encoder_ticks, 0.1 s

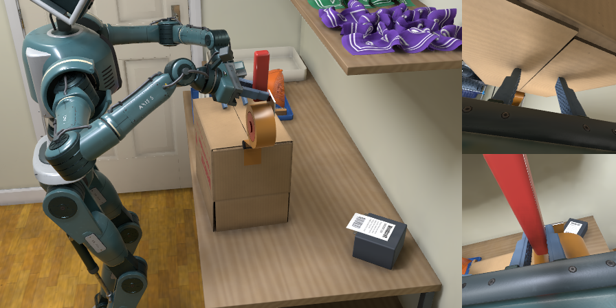R joints 109 95 -84 118 74 -50 -144, 492 -428 1271, 93 6 -36, 0 -99 -15, 22. L joints 83 14 -76 86 91 -59 -12, 493 -127 1099, 11 -68 -73, 99 16 0, 56. Torso joints 449. Base. Camera 172 -1568 1828, 18 83 -53, 98 -22 -1
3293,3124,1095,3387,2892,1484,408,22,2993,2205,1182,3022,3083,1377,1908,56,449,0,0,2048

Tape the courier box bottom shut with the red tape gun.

3288,3090,1108,3431,2818,1442,469,1,2983,2191,1171,3001,3084,1374,1901,56,448,0,0,2048
